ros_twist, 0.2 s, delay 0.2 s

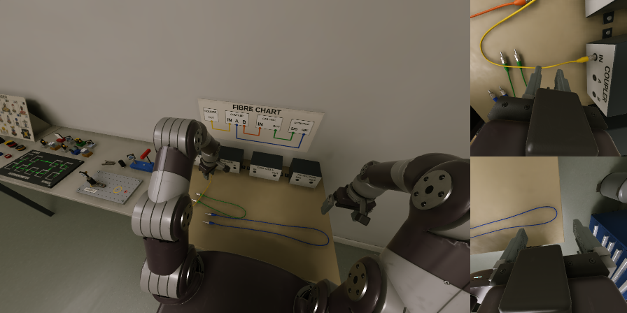R 363 -289 1053, 0 0 -100, 0 -100 0, 94. L 477 269 972, 10 19 -98, 92 -40 1, 30. Base. Camera 22 19 1607, 69 17 -71, 24 -97 0

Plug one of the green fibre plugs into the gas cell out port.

right_twist: {linear: {x: 0.000, y: 0.000, z: 0.000}, angular: {x: 0.00, y: 0.00, z: 0.00}}
right_gripper: {position: 0.094}
left_twist: {linear: {x: -0.112, y: -0.005, z: -0.044}, angular: {x: 0.00, y: 0.02, z: 0.39}}
left_gripper: {position: 0.030}
cmd_vel: {linear: {x: 0.000, y: 0.000}, angular: {z: 0.00}}
